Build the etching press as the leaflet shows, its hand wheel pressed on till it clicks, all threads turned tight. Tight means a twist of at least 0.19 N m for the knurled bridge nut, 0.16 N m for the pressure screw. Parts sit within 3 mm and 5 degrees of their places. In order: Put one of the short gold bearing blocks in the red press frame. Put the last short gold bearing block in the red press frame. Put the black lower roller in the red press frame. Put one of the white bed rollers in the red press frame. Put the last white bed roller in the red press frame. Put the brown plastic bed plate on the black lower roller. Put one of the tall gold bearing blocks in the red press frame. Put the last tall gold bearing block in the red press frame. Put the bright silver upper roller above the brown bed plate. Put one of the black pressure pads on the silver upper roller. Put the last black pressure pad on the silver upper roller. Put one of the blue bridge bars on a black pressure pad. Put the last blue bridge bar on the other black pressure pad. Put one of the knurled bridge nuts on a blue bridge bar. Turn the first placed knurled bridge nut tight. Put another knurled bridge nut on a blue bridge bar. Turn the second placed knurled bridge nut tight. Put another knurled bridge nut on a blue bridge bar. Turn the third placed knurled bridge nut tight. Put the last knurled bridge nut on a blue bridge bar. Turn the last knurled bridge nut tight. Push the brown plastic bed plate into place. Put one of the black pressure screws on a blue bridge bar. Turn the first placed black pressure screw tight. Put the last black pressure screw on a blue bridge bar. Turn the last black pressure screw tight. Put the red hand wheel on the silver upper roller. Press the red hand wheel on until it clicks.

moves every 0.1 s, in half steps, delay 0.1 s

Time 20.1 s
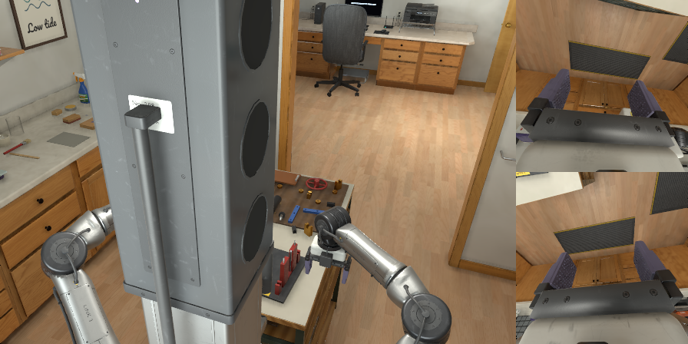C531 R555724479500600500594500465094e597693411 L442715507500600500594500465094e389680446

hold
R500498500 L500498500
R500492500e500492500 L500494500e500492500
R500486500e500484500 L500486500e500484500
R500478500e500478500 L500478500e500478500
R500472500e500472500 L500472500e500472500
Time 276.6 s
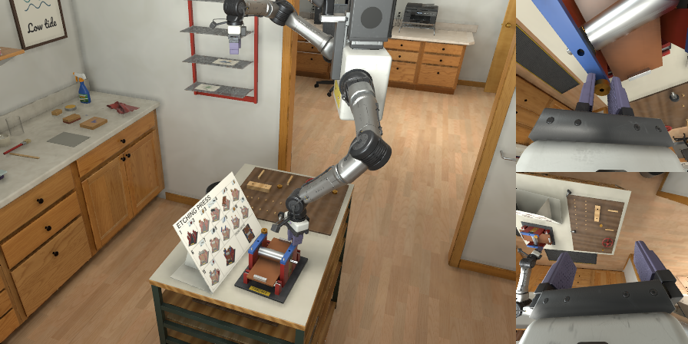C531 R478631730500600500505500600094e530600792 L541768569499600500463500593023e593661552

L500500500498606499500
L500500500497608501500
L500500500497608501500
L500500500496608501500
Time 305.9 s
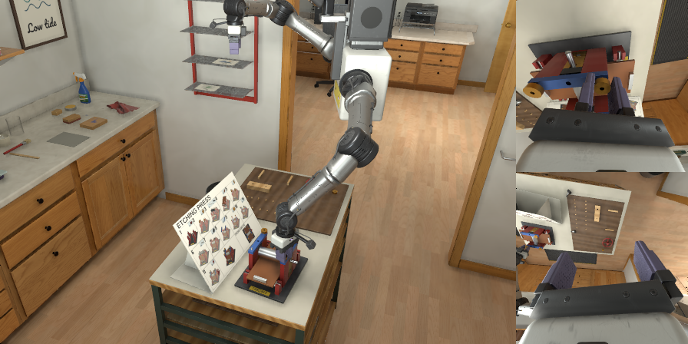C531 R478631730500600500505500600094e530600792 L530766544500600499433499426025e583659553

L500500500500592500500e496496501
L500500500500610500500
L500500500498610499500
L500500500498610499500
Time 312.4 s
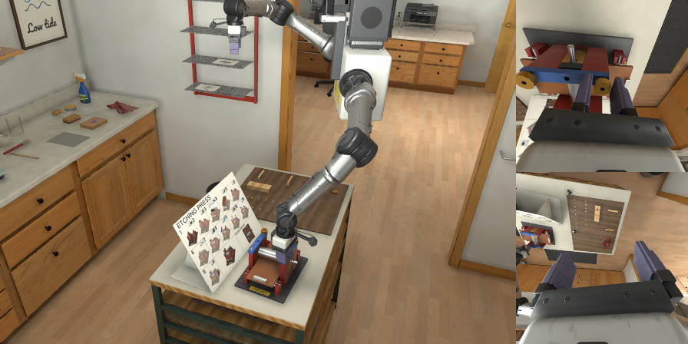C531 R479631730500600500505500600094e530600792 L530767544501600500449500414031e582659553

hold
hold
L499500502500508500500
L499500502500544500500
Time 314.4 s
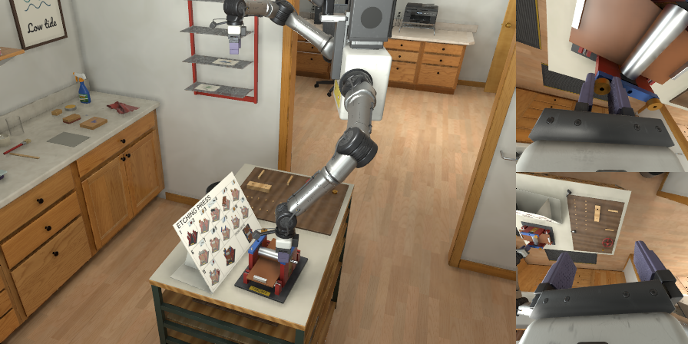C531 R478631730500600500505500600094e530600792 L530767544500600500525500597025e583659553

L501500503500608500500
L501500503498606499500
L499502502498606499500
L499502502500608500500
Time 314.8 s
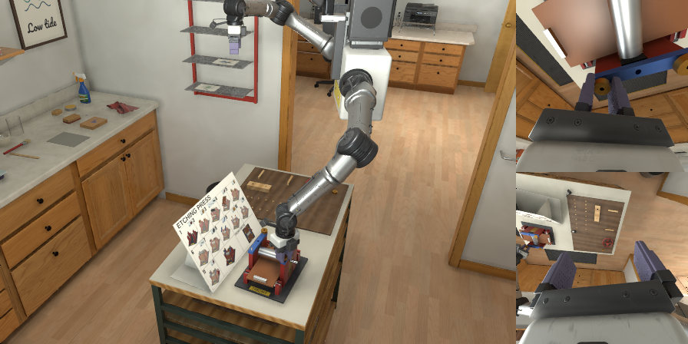C531 R478631730500600500505500600094e530600792 L530767544500600499586500551025e583660553

L501502503500608500500e494494500
L502502501500608500500
L501502503501606498500
L501502503500606500500
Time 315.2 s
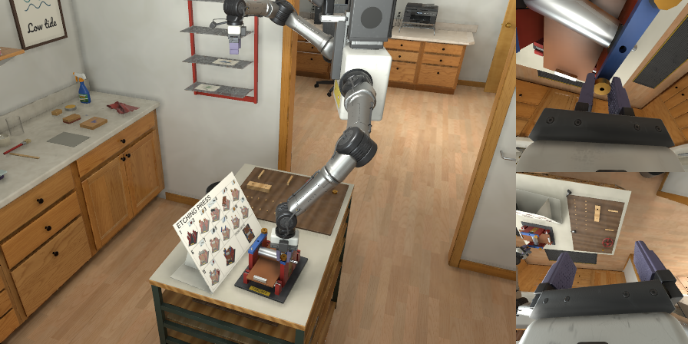C531 R478631730500600500505500600094e530600792 L530767544500600499597500474025e582659553

L499502502500608500500
L499502502500608500500
L499502502500600500510
L499502502500564500506
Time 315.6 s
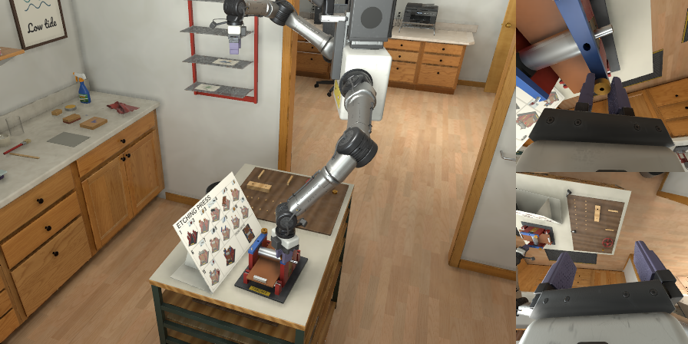C531 R479631730500600500505500600094e530600792 L530767544500600499551499414025e582659553

hold
hold
L500502500500500500500
L501500498
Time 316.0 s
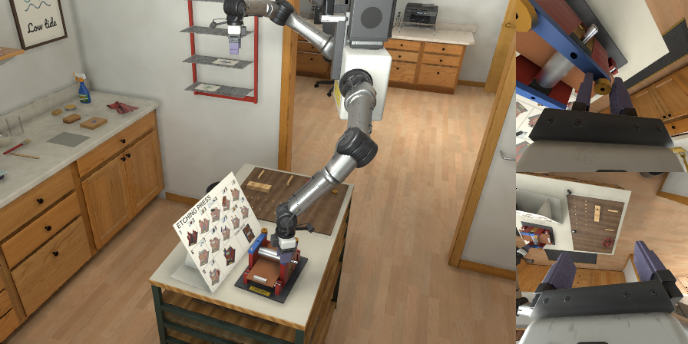C531 R479631731500600500505500600094e530600792 L529767544500600500524500403031e582659553

hold
hold
L500498500500456500500
L500498500500412500500
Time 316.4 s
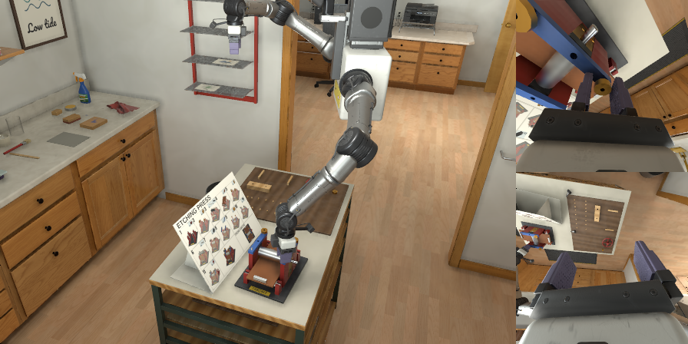C531 R479631730500600500505500600094e530600792 L530767544500600500527500404031e582659553

L500500500502394501500
L500500500502394501500
L500500500502394501500
L500500500501392498500
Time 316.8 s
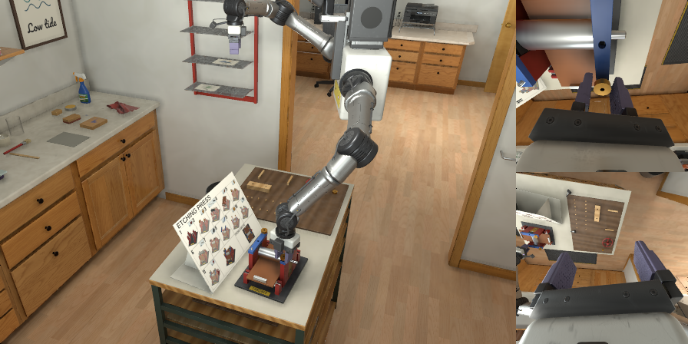C531 R479631730500600500505500600094e530600792 L530767544500600500586500450031e583660553

L500500500501392498500
L500500500500392500500
L500500500500394500500
L500500500502394501500e494492500
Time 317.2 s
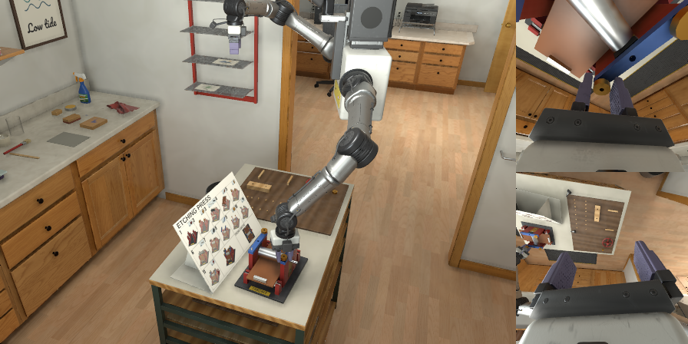C531 R479631730500600500505500600094e530600792 L530767544500600500597500526031e583660553

L500500500502394501500
L498498499500394500500
L502502501500392500500
L500502500500392500500
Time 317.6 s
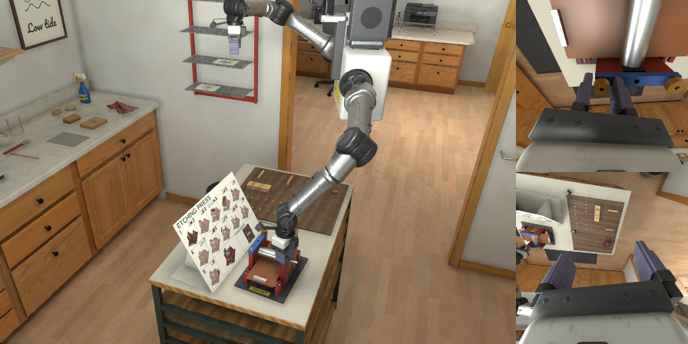C531 R479631730500600500505500600094e530600792 L530767544500600500550500586031e582659553

L500500500500394500500
L500498500502394501500
L500500500502394501500
L500500500500394500500
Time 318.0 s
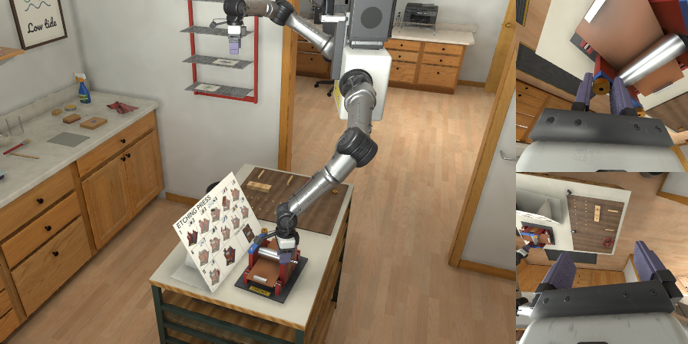C531 R479631730500600500505500600094e530600792 L530767544499600500474500597031e582659553

L500500500500394500500
L500500500502392501500
L500500500502392501500
L500500500500394500500
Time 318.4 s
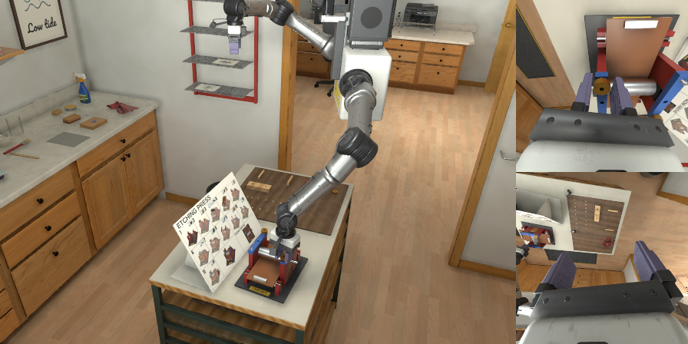C531 R479631730500600500505500600094e530600792 L530767544500600500414500550031e583659553

L500500500500394500500
L500500500500392500500
L500500500502392501500
L502500501502394501500
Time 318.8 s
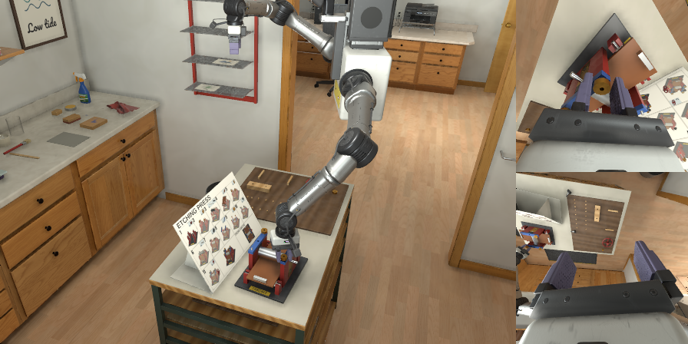C531 R479631730500600500505500600094e530600792 L530767544500600499403500474031e583660553

L502500501500394500500e494496500
L500500500500400500500
L497498501500436500500
L502500501500476500500
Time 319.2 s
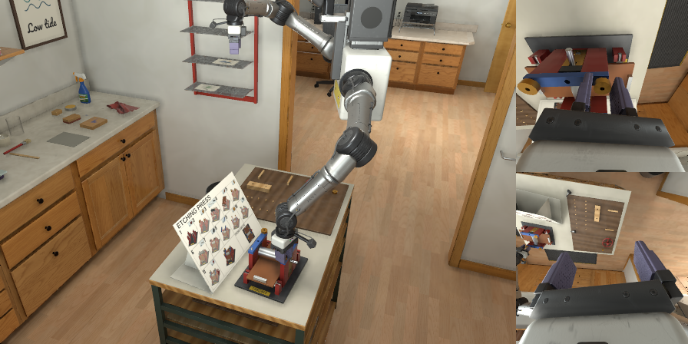C531 R478631730500600500505500600094e530600792 L529767544500600499445500416031e582659553

L500500500
L498500499500500500470
hold
L500500500
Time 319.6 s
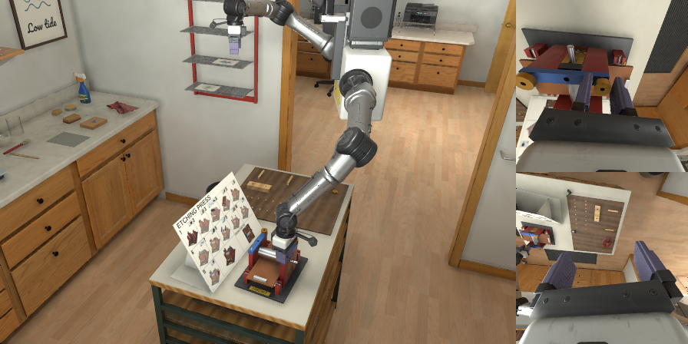C531 R479631730500600500505500600094e530600792 L530767544500600499449500414031e582659553

hold
hold
hold
L502500501500508500500
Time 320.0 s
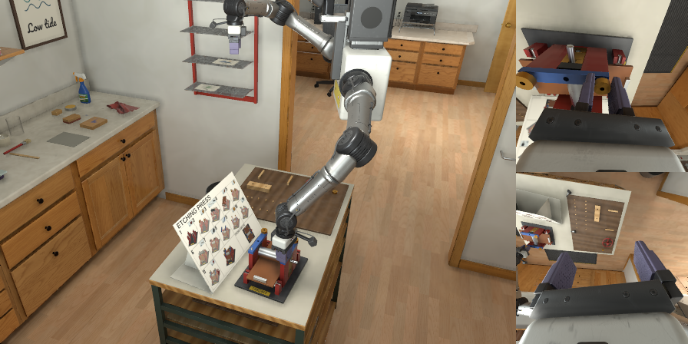C531 R478631730500600500505500600094e530600792 L529767544500600499449500414025e582659553

L502500501500544500500
L502500501500584500500
L502500501498604499500
L502500501498608499500
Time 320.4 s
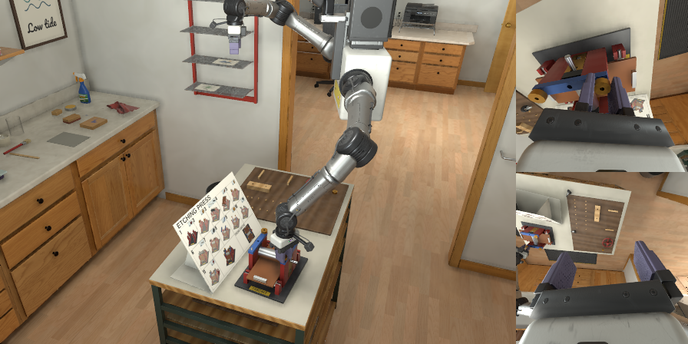C531 R478631730500600500505500600094e530600792 L530767544500600499419500441025e582659553

L500500500500606500500
L500500500500608500500
L500500500498608499500
L500500500498608499500
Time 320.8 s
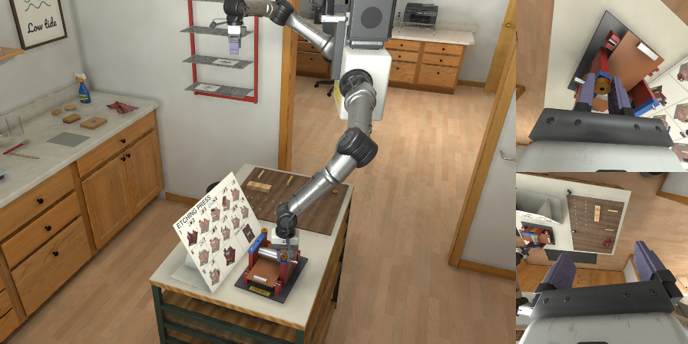C531 R479631730500600500505500600094e530600792 L530767544500600499401500516025e583659553

L500502500500606500500
L500502500500606500500
L500502500498606499500
L500502500498606499500e496496501
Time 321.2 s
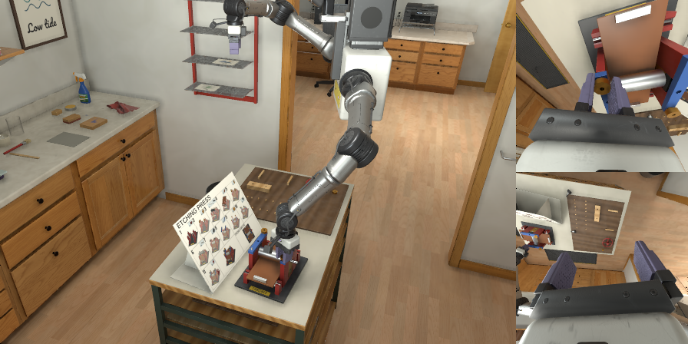C531 R479631730500600500505500600094e530600792 L530767544499600500441500581025e583660553

L499502502500608500500
L499502502500608500500
L499502502498606499500
L499502502498608499500
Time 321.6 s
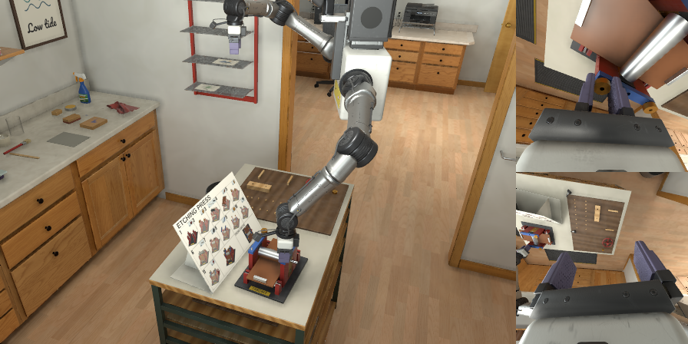C531 R478631730500600500505500600094e530600792 L530767544499600500516500599025e583659553

L499502502500608500500
L499502502500606500500
L499502502500606500500
L499502502498608499500
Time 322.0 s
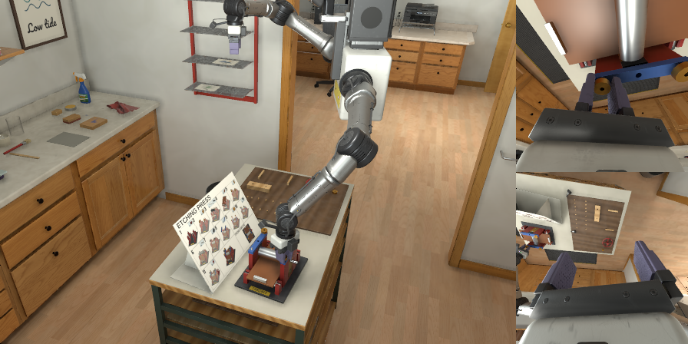C531 R478631730500600500505500600094e530600792 L530767544500600500581500559024e583660553

L502502501498608499500
L500502500500606500500
L500502500500606500500e496496501
L500502500500608500500
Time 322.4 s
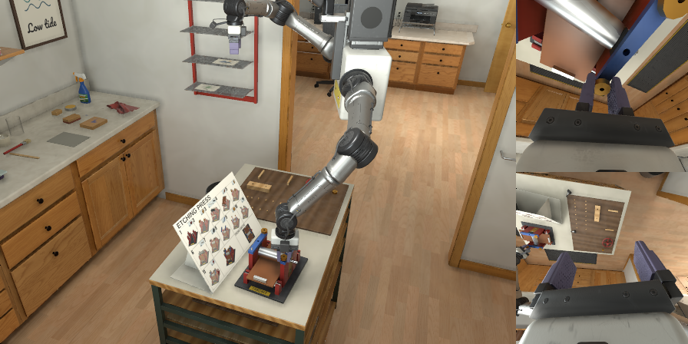C531 R479631730500600500505500600094e530600792 L530767544500600500599500484024e583660553

L500502500497606501500
L500502500497608501500
L500502500500608500500
L500502500500600500510
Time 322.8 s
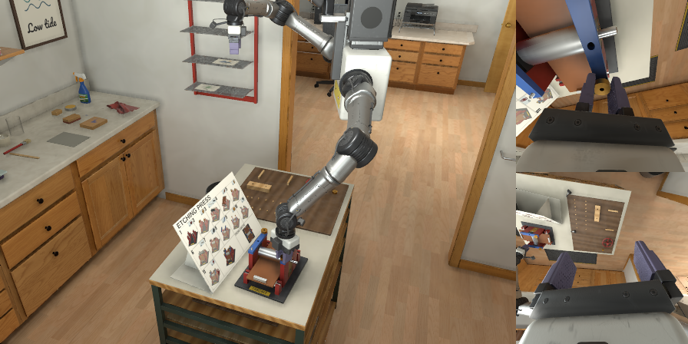C531 R479631730500600500505500600094e530600792 L530767544500600500559500419024e582660553

L499502502500564500507
hold
hold
hold
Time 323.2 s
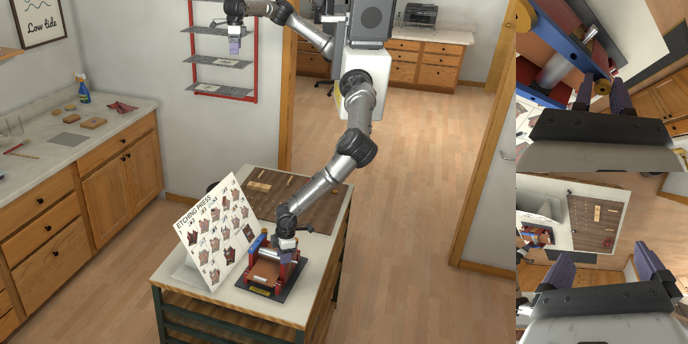C531 R479631730500600500505500600094e530600792 L530767544500600500524500403031e583660553

hold
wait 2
L501500498500456500500
L501500498500414500500
L500500500500394500500
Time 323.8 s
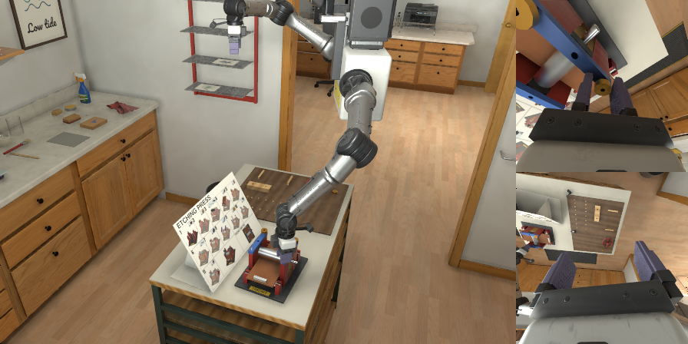C531 R479631730500600500505500600094e530600792 L530767544500600500536500407031e582660553

L500500500500394500500
L500500500500394500500
L500500500501394498500e497494501
L500500500501392498500
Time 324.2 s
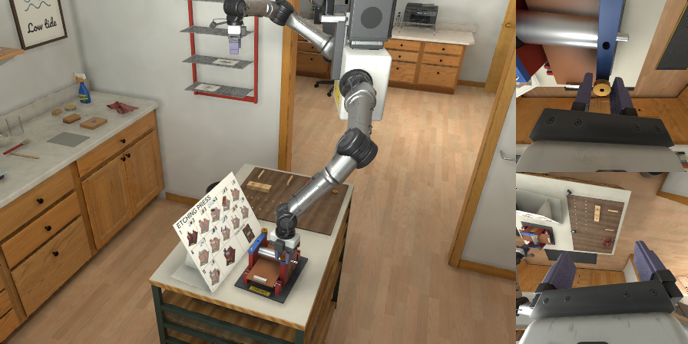C531 R479631730500600500505500600094e530600792 L530767544500600500591500458031e583660553

L497498501500392500500
L502500501500394500500
L502500501500394500500
L500500500500392500500
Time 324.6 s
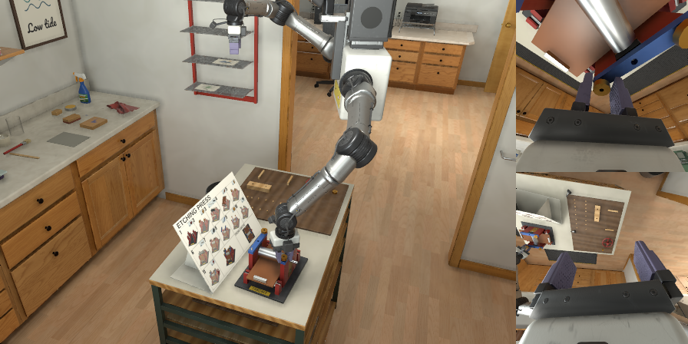C531 R479631730500600500505500600094e530600792 L530767544501600500594499535031e582660553

L500500500500394500500
L500500500500394500500
L500500500500392500500
L500500500502392501500
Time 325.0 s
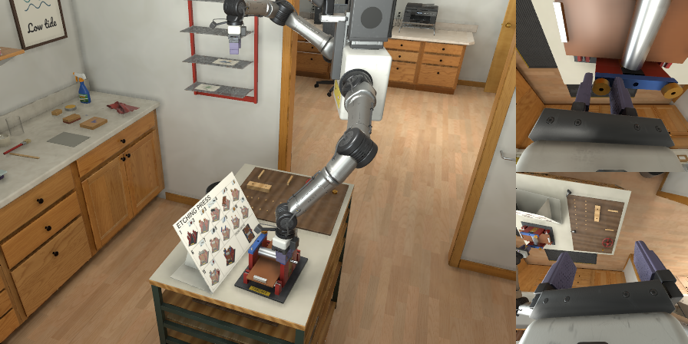C531 R479631730500600500505500600094e530600792 L530767544500600500542500591031e583660553

L500500500502392501500e494496500
L500500500500394500500
L497498501500394500500
L502500501501394498500
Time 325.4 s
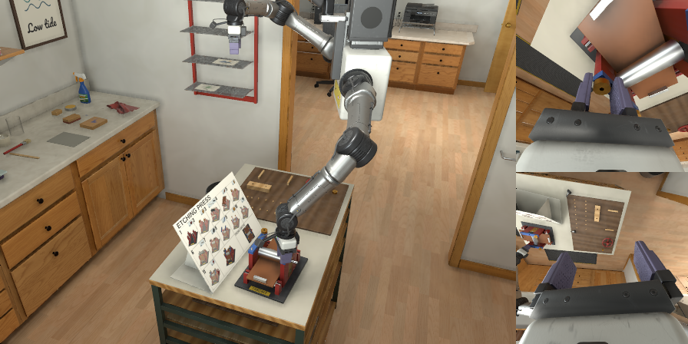C531 R478631730500600500505500600094e530600792 L529767544500600500465500594031e582659553

L501500498501392498500
L498500499500394500500
L500500500500394500500
L500500500500394500500
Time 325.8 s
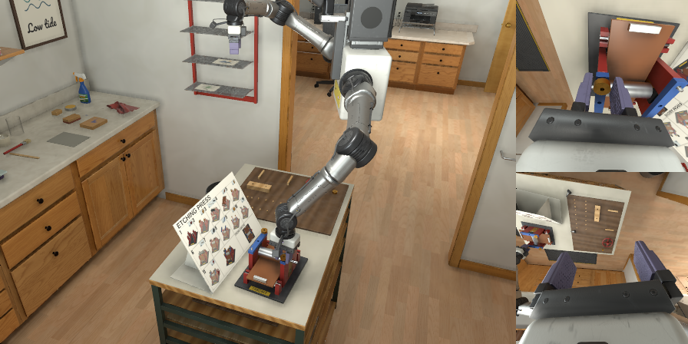C531 R479631730500600500505500600094e530600792 L530767544500600500409500542031e582660553

L500500500500392500500
L500500500500392500500
L500500500500392500500
L500500500500394500500
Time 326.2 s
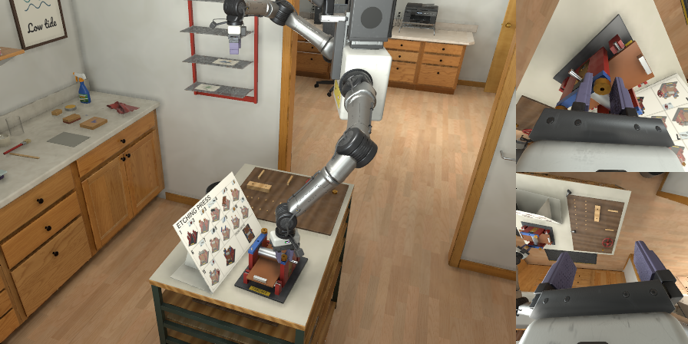C531 R479631730500600500505500600094e530600792 L530767544500600500406500465031e582660553

L500500500500400500500e494498500
L500500500500436500500
hold
L502500501500496500500
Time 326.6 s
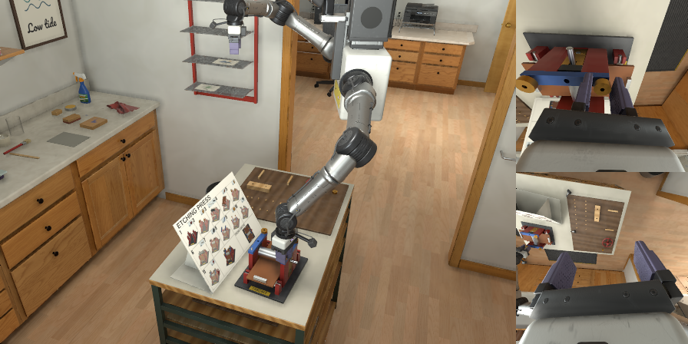C531 R478631730500600500505500600094e530600792 L529767544500600500447500415031e582659553

L502500501500500500470
L500500500
hold
hold
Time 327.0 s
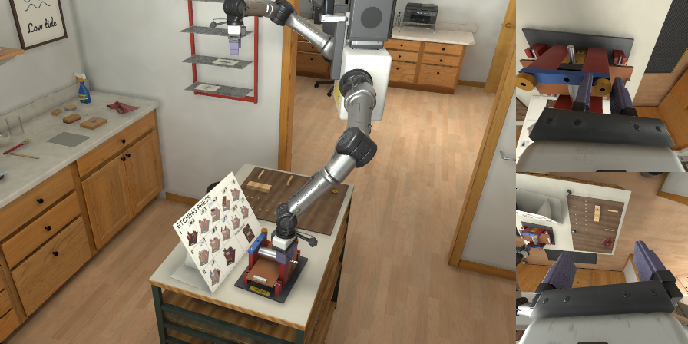C531 R479631730500600500505500600094e530600792 L530767544500600500449500414031e582659553

hold
hold
L499500502500508500500
L499500502500544500500
